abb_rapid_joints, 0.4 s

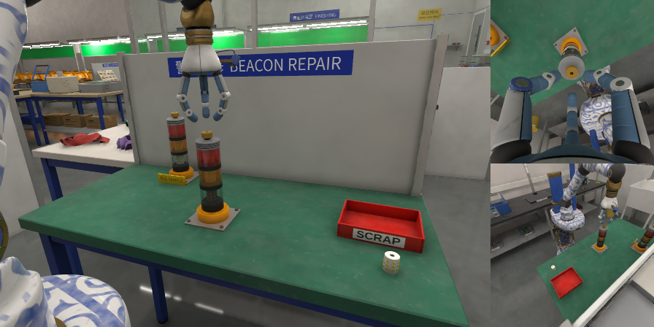R joints -41 32 -52 73 24 87 134, 551 70 272, -1 -1 -100, -80 -61 1, 41, tips 0 -29 147, 25 14 147, -25 14 147. Torso joints 478. Base. Camera 18 -374 389, 80 51 -33, 53 -85 -3
MoveAbsJ [-40.6,32.2,-52.3,73.0,24.2,86.7,134.0], vmax, fine, tool0;
g_MoveTo 41.0;
Set_thumb [0.0,-28.6,146.8];
Set_index [24.7,14.2,146.6];
Set_middle [-24.7,14.2,146.6];
Set_torso [478.1];
Set_base [0.0,0.0,0.0];

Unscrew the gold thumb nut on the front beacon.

MoveAbsJ [-43.0,33.9,-55.5,76.7,26.7,83.7,149.6], vmax, fine, tool0;
g_MoveTo 41.1;
Set_thumb [0.0,-28.8,146.8];
Set_index [25.0,14.5,146.7];
Set_middle [-25.0,14.4,146.7];
Set_base [-0.1,0.0,0.0];
